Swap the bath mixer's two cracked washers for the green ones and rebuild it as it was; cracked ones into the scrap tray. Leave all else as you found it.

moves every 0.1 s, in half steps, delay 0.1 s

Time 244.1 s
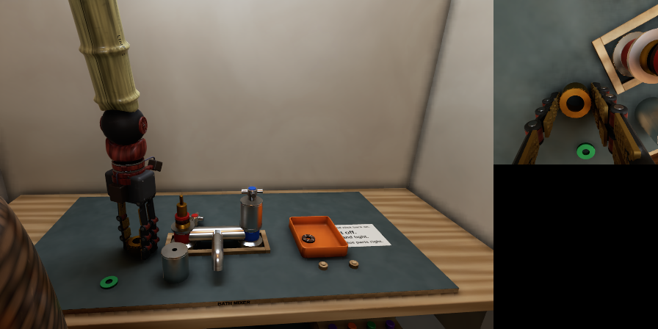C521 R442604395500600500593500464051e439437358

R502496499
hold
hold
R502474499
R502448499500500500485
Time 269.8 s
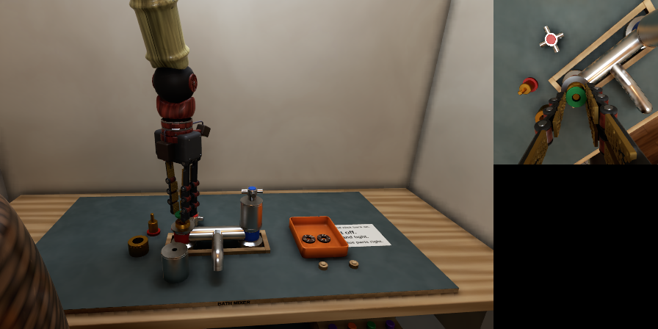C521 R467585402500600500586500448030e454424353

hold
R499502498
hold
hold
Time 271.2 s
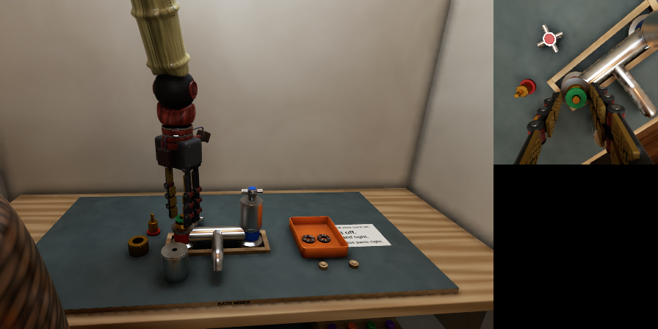C521 R467587402500600500586500448043e454426354

hold
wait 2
R498494497
hold
hold
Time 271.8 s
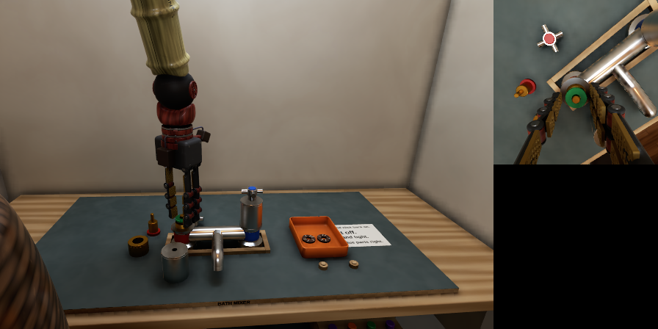C521 R466587402500600500586500448043e454426354

R501498497
hold
hold
R492466503500498500496
R479438512500494500500
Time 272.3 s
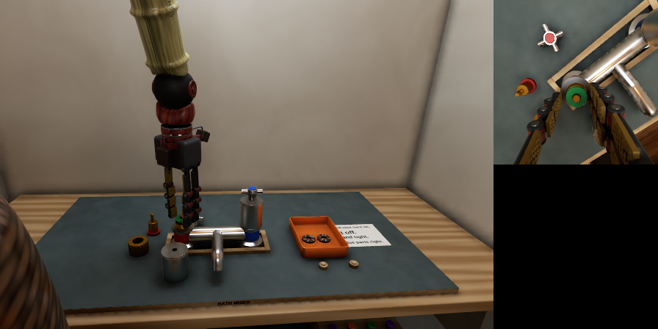C521 R466587402500600500586500448043e454425354

R451432531502488499500
R422456542500482500500
R410494553500480500500
R415528552500482500500
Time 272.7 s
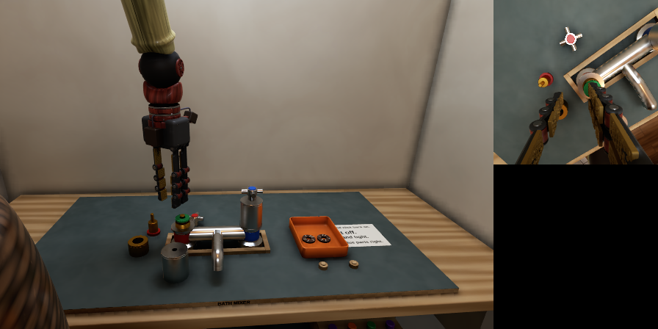C521 R458577407500600500589500455039e447419352

R441552534501488502500
R471556517501494502500
R494536502
R502512496
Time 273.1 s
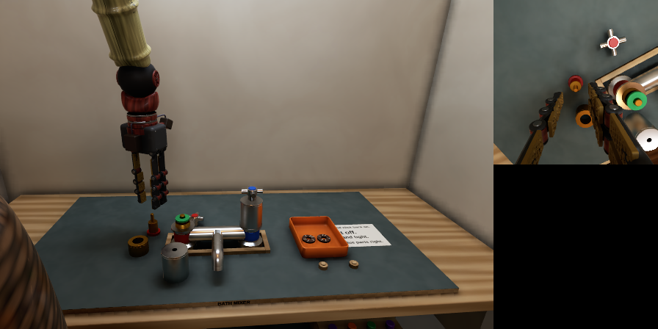C521 R445585415501600500593499463039e440427358

hold
hold
hold
R500530500
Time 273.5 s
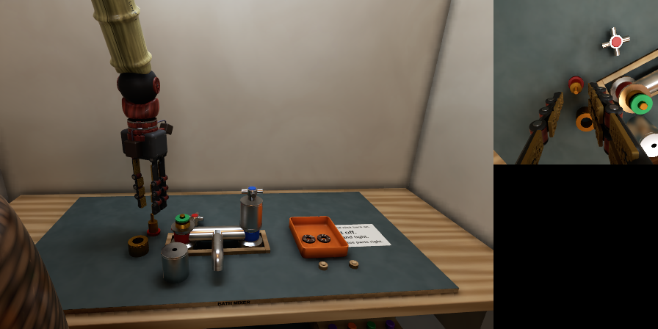C521 R445587415500600500593500463039e440429359

R501560497
R501580494
R502568499
R501540497
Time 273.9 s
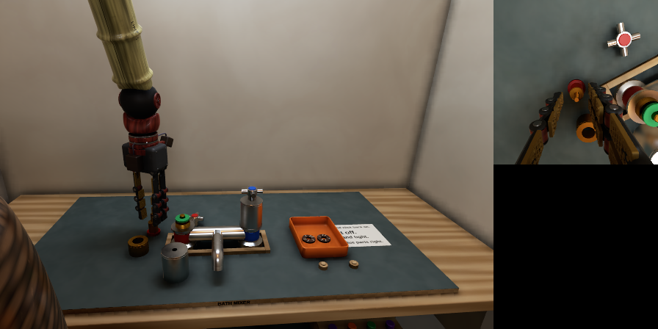C521 R445597415500600500593500463039e440437363

R501512494
hold
R502496496500500500461
R502498499
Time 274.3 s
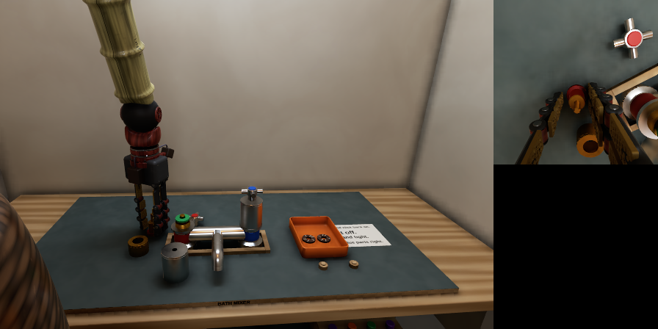C521 R445603415500600500593500463039e440441364

hold
hold
hold
hold
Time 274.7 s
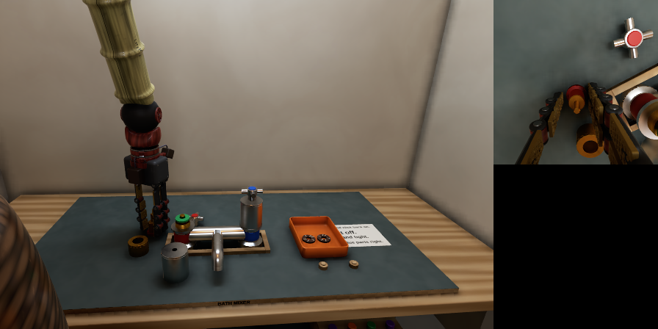C521 R445603415500600500593500463037e440442364

hold
hold
hold
hold
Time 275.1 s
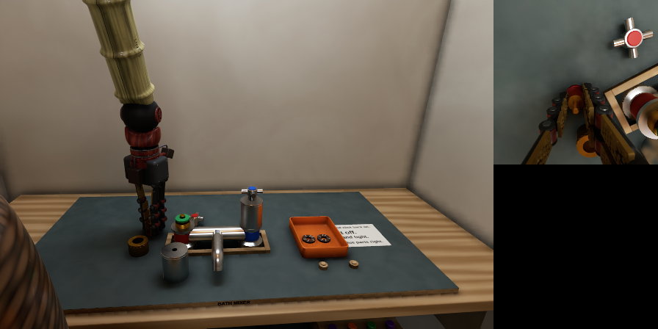C521 R445603415500600500593500463022e440442364

hold
hold
hold
hold
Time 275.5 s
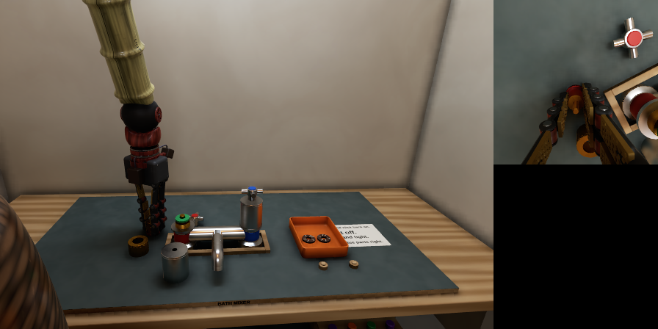C521 R445603415500600500593500463021e440442364

R502466499e501486490
R503432498e500460478
R507400496
R511388491
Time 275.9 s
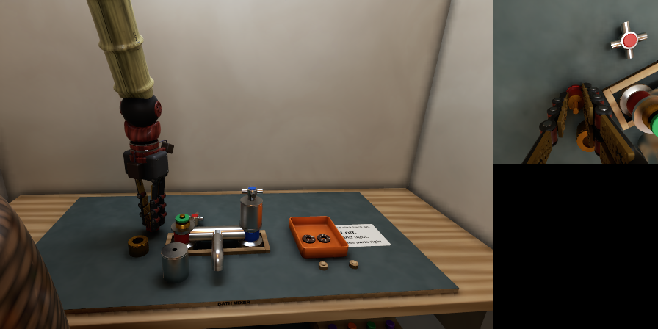C521 R445598415500600500593500463021e440437362

R517384489498502501500
R524386486498506501500
R538394477498508501500
R552404470498510501500
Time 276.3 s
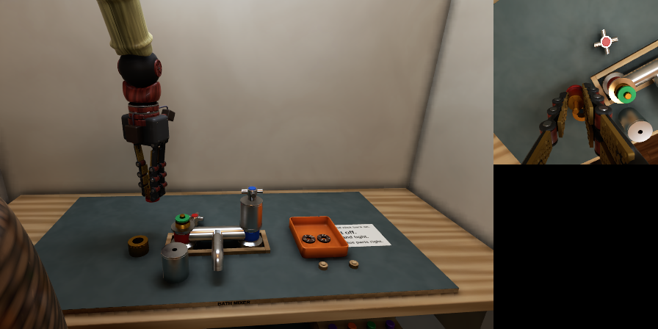C521 R447576413500600501592500462021e441420353

R570430458498514501500
R582460450500518500500
R573498454499516498500
R551518468499512498500
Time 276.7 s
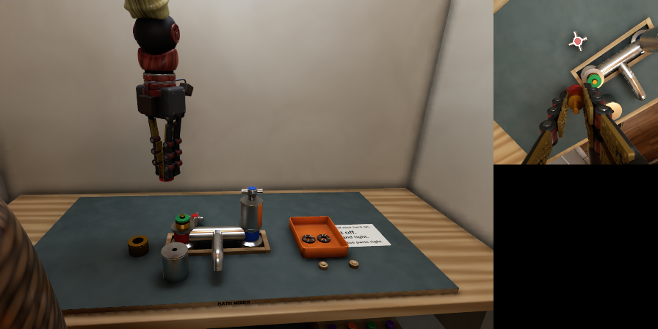C521 R460562406499600501588501453021e448409343

R525520483
hold
R501496497
hold
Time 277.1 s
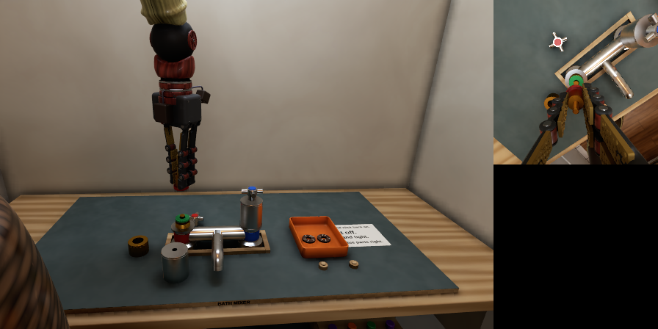C521 R467565402500600500586500449021e451410343

hold
hold
R502518499
R499538498
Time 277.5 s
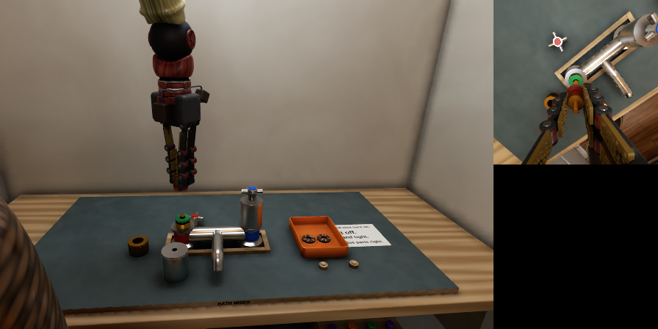C521 R467565402500600500586500449021e451410343

R498552497
R500548500
R501544497
R501540494
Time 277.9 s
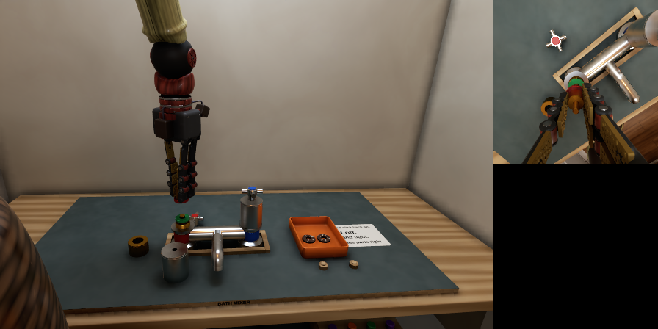C521 R466574402500600500586500449021e452416347

R501528497
R501522497
R500516500
R501516497
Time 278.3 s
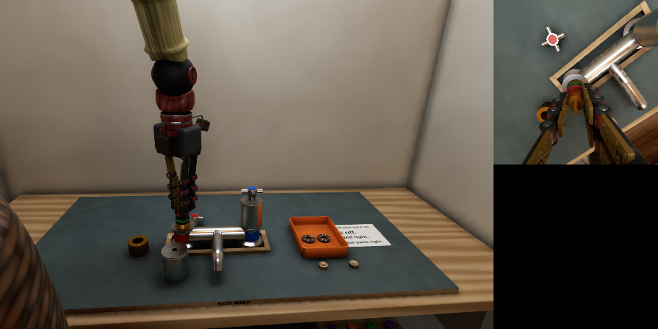C521 R467581402500600500586500449021e453421350

R501510497
hold
hold
R501500497500500500514
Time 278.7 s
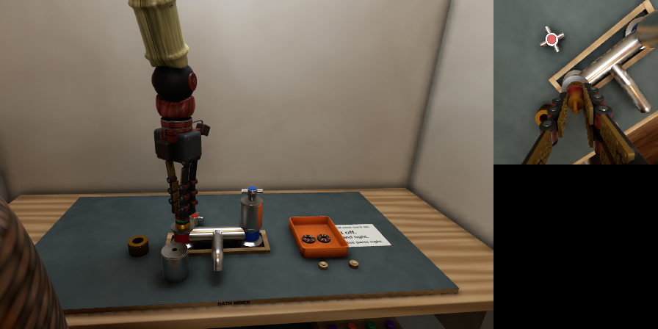C521 R467584402500600500586500449021e453423351

hold
hold
hold
hold
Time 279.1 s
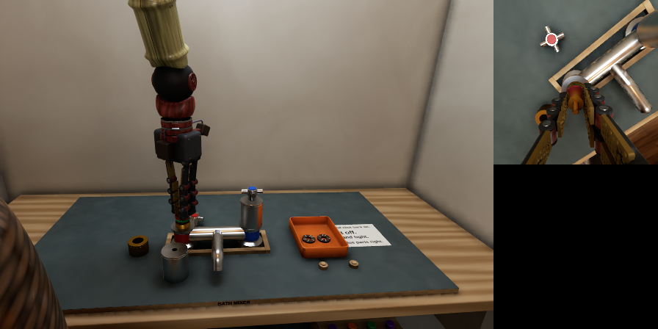C521 R467584402500600500586500449024e454424351

hold
hold
hold
R501476497
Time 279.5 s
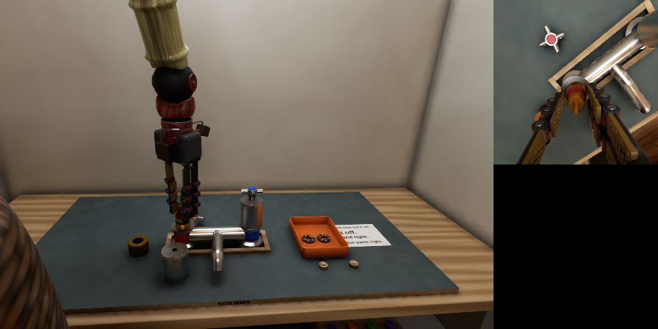C521 R467584402500600500586500449035e454424351

R501454497
R500436500
R497436495500500500523
R484436494500498500500
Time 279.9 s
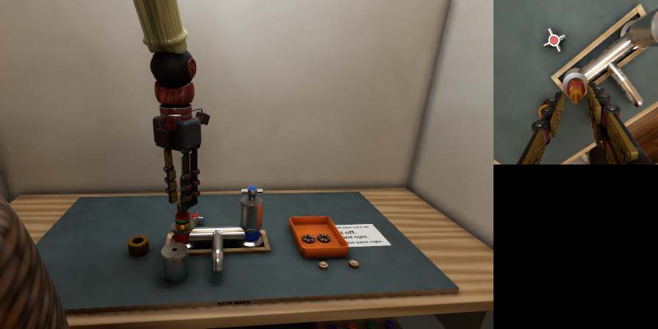C521 R466576402500600500586500449035e453418348

R464440490498494501500
R434464484498486501500
R410496476498482501500
R407540473500482500500
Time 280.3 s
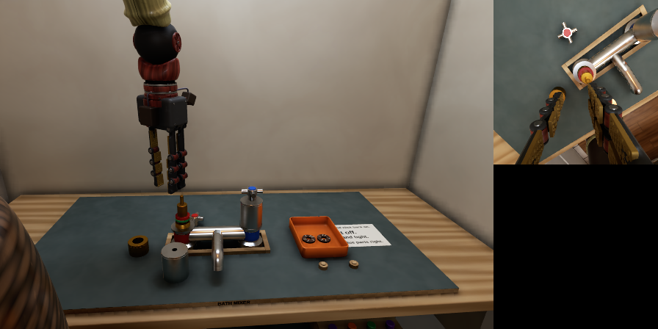C521 R458567399500600500589500454041e448410343

R422568480500484500500
R446594483498488501500
R469602489501492502500
R487592492
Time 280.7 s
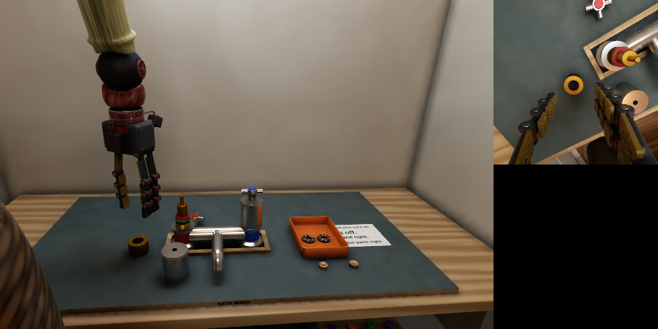C521 R443581396501600499593499463058e439417348

R496572493
R499536496
R499512496
hold
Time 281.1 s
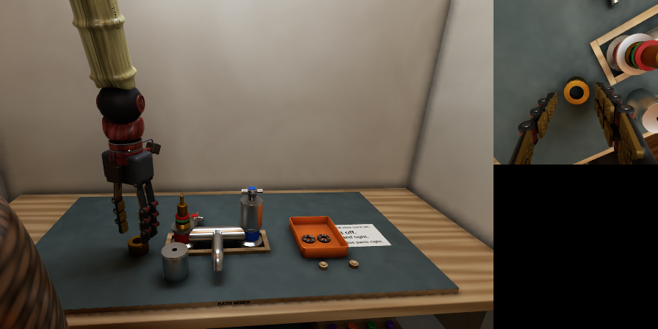C521 R442594396500600500593500464058e439428354

R502496496500500500500
R503498498
hold
R502508499
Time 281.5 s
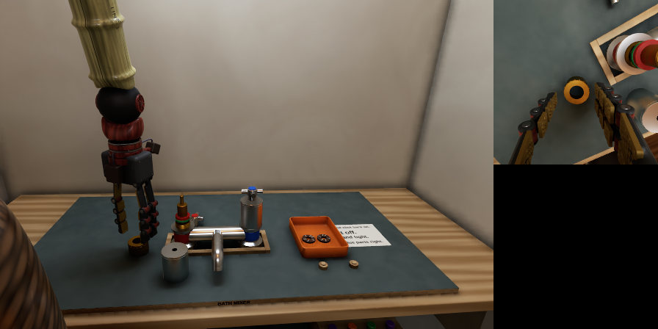C521 R442594395500600500593500464058e439428354

R502526499
R503544498
R503548498
R503536498
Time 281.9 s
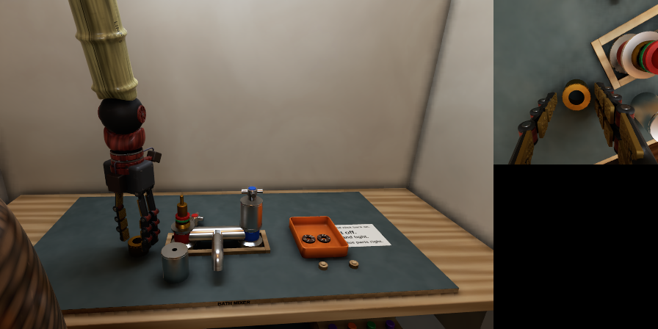C521 R442600396500600500593500464058e439433357

R502516499
hold
hold
R501496497500500500460
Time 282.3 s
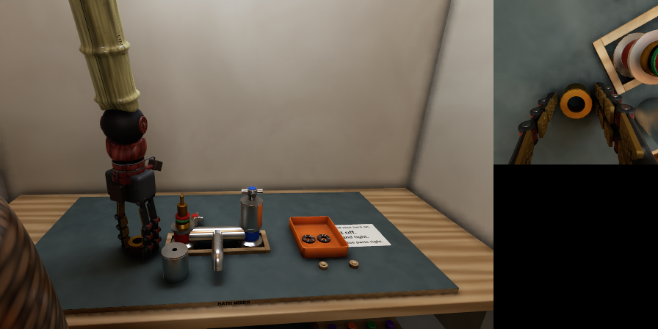C521 R442604396500600500593500464058e439437358

R502496499500500500460
R502496499500500500460
hold
hold
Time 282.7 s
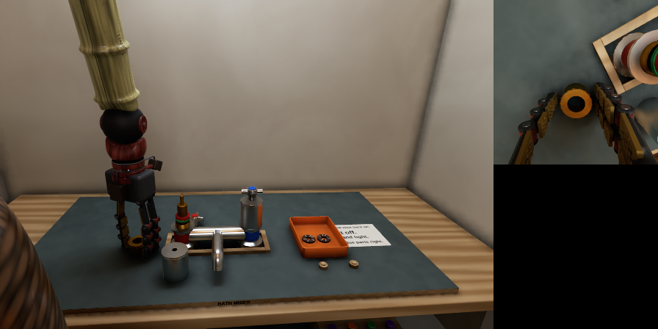C521 R442604396500600500593500464056e439437358

R501496497500500500460
R501498497500500500460
R502498499500500500490
R502498499500500500490
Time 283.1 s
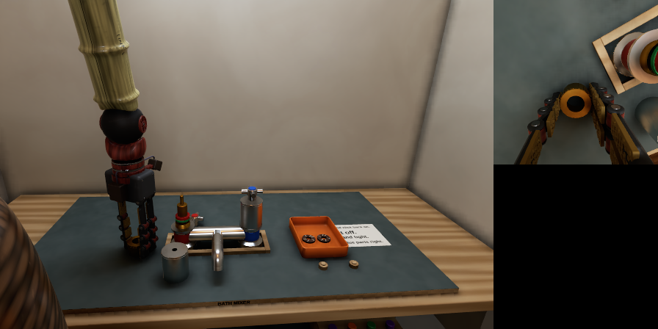C521 R442604396500600500593500464042e439437358

R502498499500500500490
hold
hold
hold
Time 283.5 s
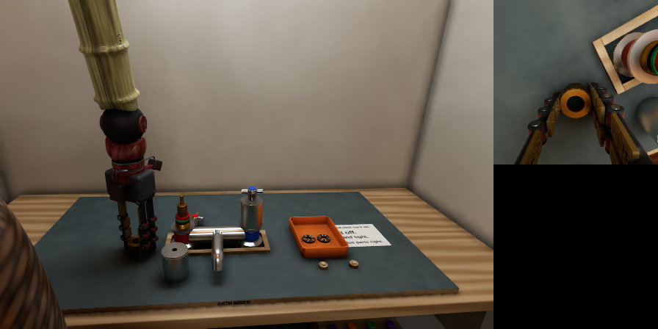C521 R442604396500600500593500464041e439437358

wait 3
R502468499
R503436498
R507402500501498502500
R512390499
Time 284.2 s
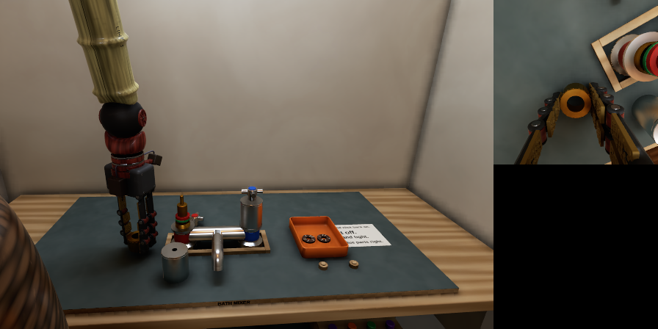C521 R442599396500600500593500464041e439432356

R519384504
R529388504
R545396511499504498500
R562410514499508498500
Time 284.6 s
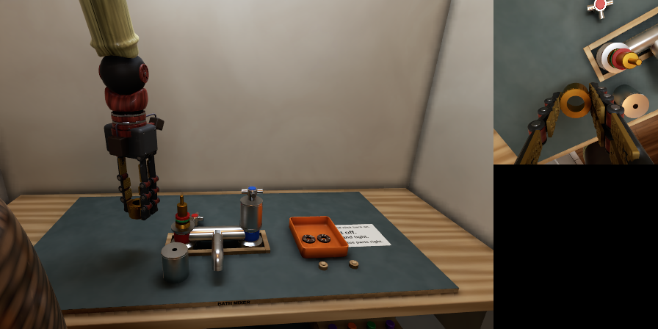C521 R445577396500600501594501465041e440415347

R581438521498514501500
R593470520498516501500
R580510519500512500500
R554538512501506497500
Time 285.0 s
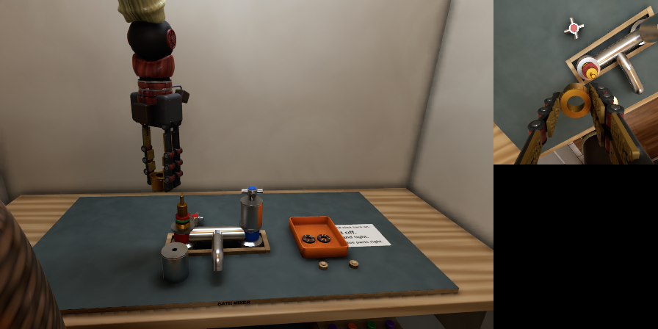C521 R462565401499600500590501456041e450410343

R524554503
R506554498
R499554496
R499548496
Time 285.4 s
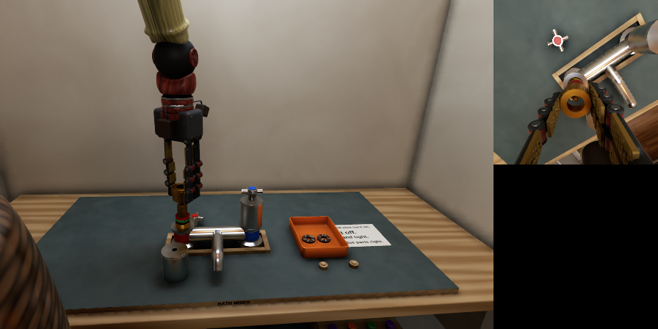C521 R467574402500600500589500455041e453417347

R501528497
R501508497
hold
hold
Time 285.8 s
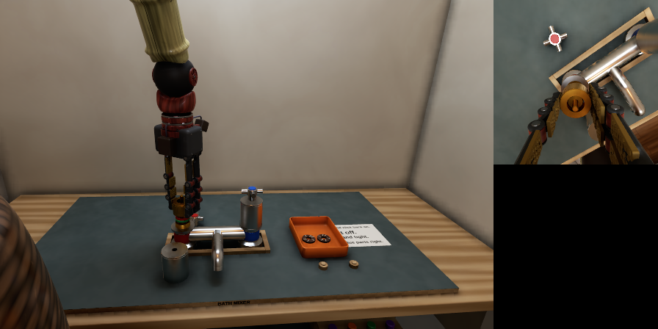C521 R467581402500600500589500455041e453422350

R499496498
hold
hold
hold
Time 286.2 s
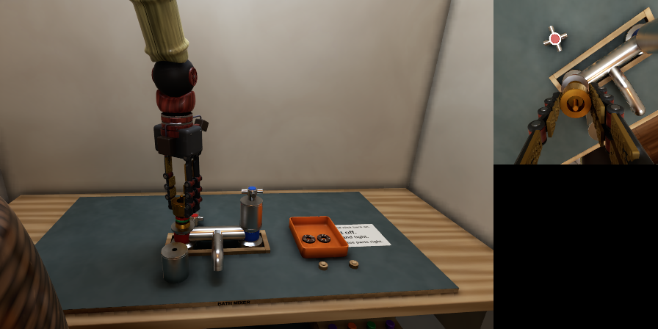C521 R467581402500600500589500455041e453422350

R499496498
hold
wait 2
R502500499
R503502498
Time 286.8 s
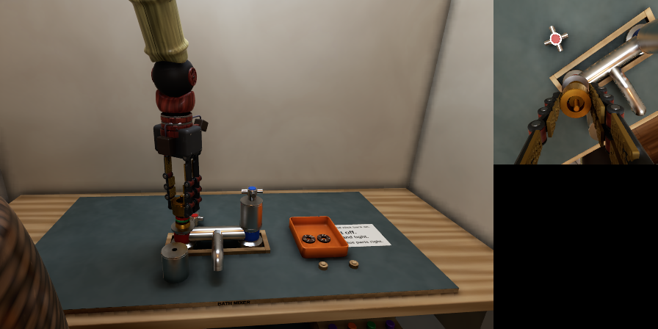C521 R467581402500600500589500455041e453422350

R502508496
R501512497
R499516496
R499514498
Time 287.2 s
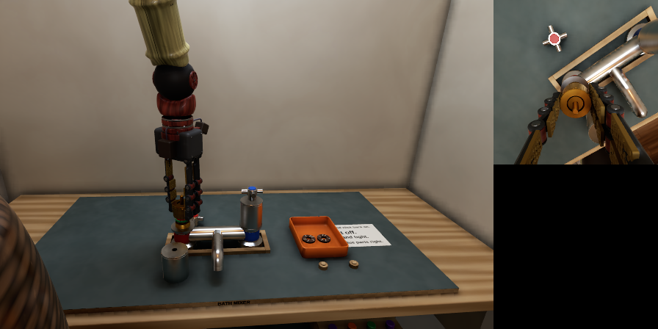C521 R467584402500600500589500455041e454423351

R501514497
R501512497
R501508497
hold
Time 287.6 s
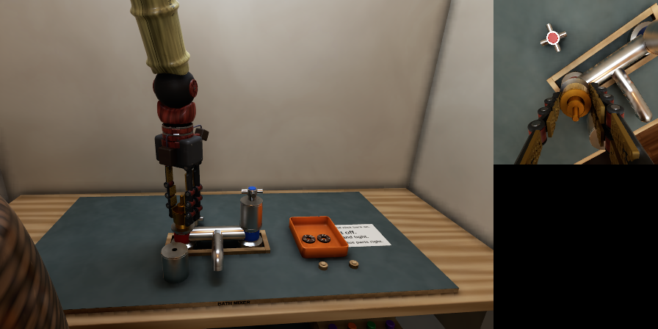C521 R467587402500600500589500455042e454426352

hold
R501498497499548503500
R501498497499594503500
R501498497499620503500
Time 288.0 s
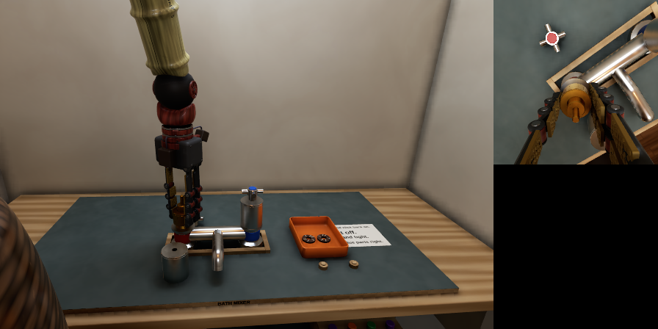C521 R467587402500600500584500446041e454426353

R501498497501620502500
R499498498501620502500
R499498498501620502500
R499498498501622502500
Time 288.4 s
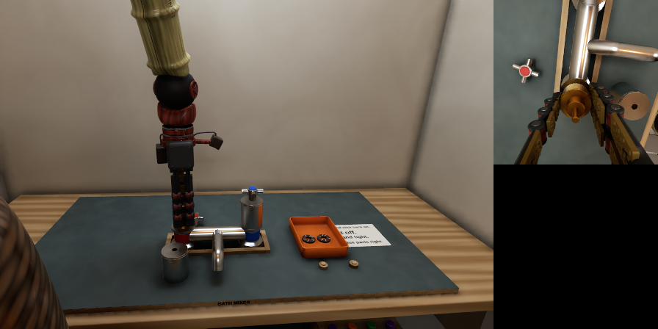C521 R467587402500600499517499402041e454426353

R499498498501622502500
R500498500501620502500
R500498500501620502500
R500498500501622502500
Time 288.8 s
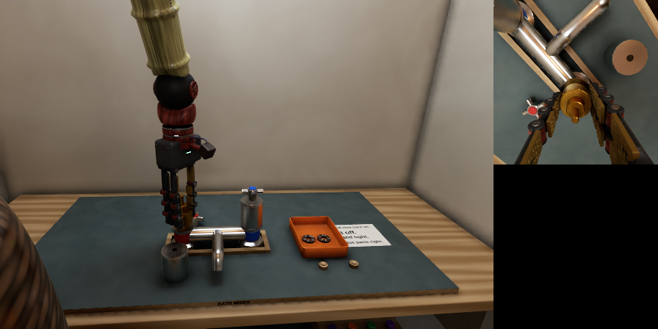C521 R467588402500600499439499421041e454427353

R500498500501622502500
R500498500503620501500
R500498500503620501500
R500498500501622502500
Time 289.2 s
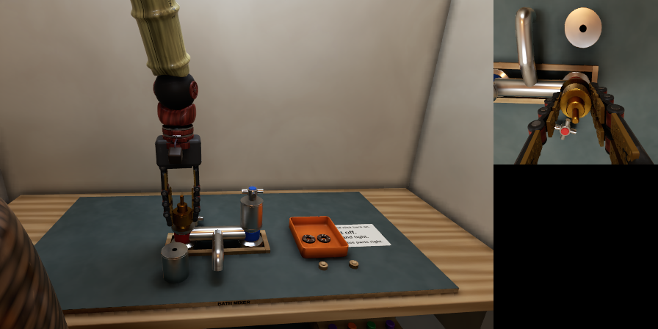C521 R467588402500600499400500493041e454427353

R500498500501622502500
R502498499501620502500
R502498499501620502500
R502498499501622502500
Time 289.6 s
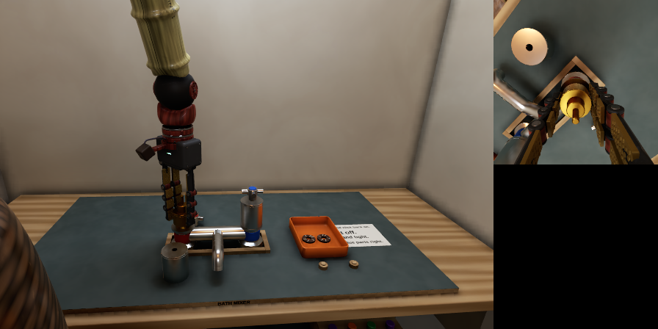C521 R467588402500600499428500569041e454427353

R502498499501622502500
R502498499501620502500
R502498499500620500500
R502498499500620500500
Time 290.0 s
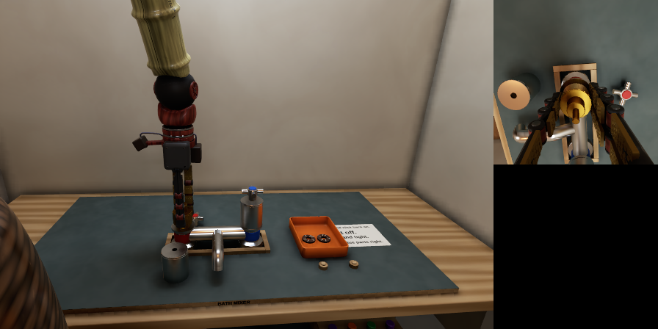C521 R467588402499600499503501600041e454427353

R502498499500622500500
R502498499500622500500
R502498499500620500500
R501498497500620500500
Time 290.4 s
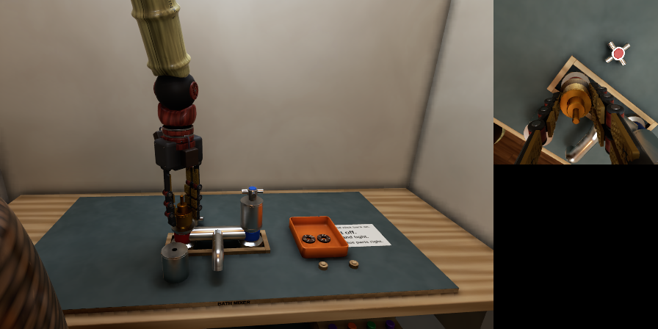C521 R467588402500600500577500564041e454427353

R501500497500612500512
R501500497500574500500
R501500497500532500500
hold
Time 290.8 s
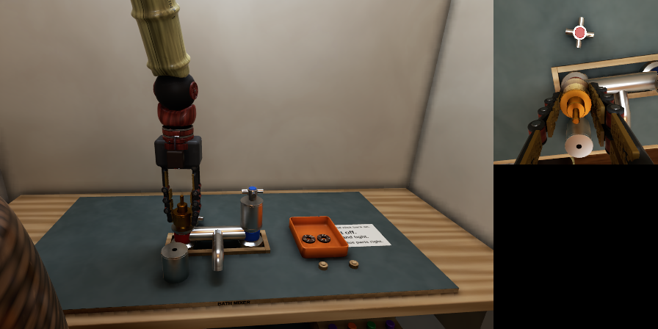C521 R467588402500600500600500498041e454427353

hold
hold
hold
hold
hold
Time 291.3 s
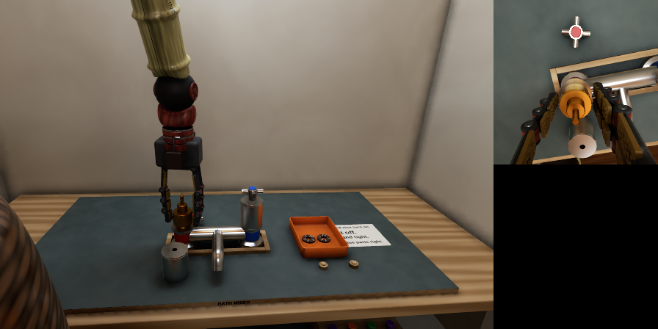C521 R467588402500600500600500495053e454427353

hold
R501496497
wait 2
R501496497500454500500
R501496497500406500500
R501496497500380500500
R501496497500380500500
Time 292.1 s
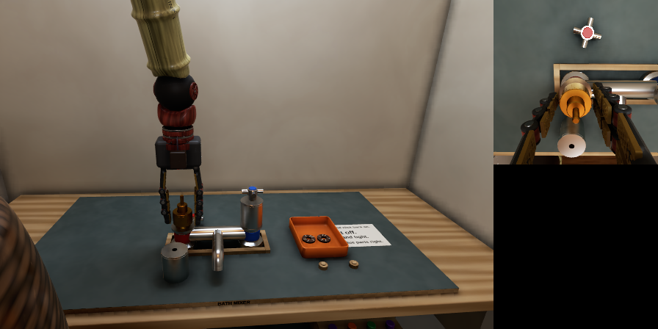C521 R467588402500600500597500525053e454427353

R501496497502380499500
R501496497502380499500
R501498497500380500500
R499496498500380500500
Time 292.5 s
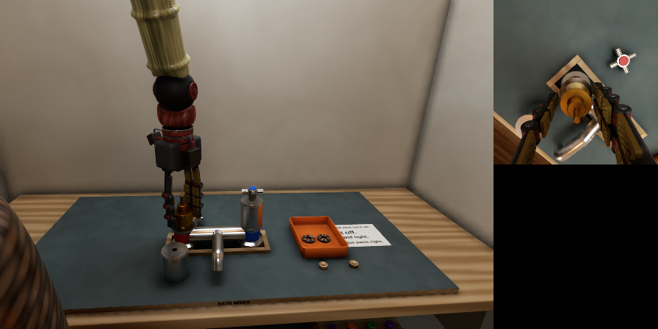C521 R467588402500600500547500588053e454426353

R500496500500380500500
R501496497500378500500
R501496497500378500500
R501498497502380499500
